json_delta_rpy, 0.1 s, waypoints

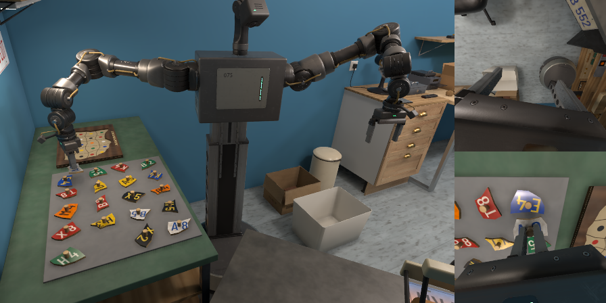R 114 -700 79, 0 1 -100, -88 -47 0, 14. L 359 522 257, 0 0 -100, 0 -100 0, 110. Base. Camera 1260 -301 718, -87 19 -46, 19 98 4

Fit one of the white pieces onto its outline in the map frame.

{"right": {"position": {"x": -111.7, "y": -49.3, "z": 0.0}, "rotation": {"roll": -0.1, "pitch": 0.1, "yaw": -5.5}, "grip": 0.08}, "left": {"position": {"x": 0.4, "y": -0.1, "z": 0.2}}, "base": {"forward": 0.2, "left": 0.0, "turn_left": 0.1}}
